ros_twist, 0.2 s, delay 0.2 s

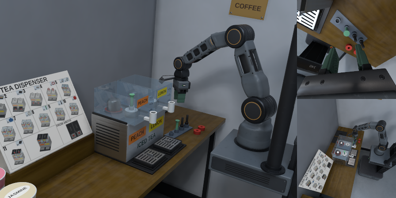R 479 -99 201, 0 0 -100, 71 -71 0, 42. Base. Camera -188 1323 733, 49 -81 -33, -85 -53 6

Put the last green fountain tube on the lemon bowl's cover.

twist: {linear: {x: -0.001, y: 0.003, z: -0.132}, angular: {x: 0.00, y: 0.00, z: 0.00}}
gripper: {position: 0.042}
cmd_vel: {linear: {x: 0.000, y: 0.000}, angular: {z: 0.00}}
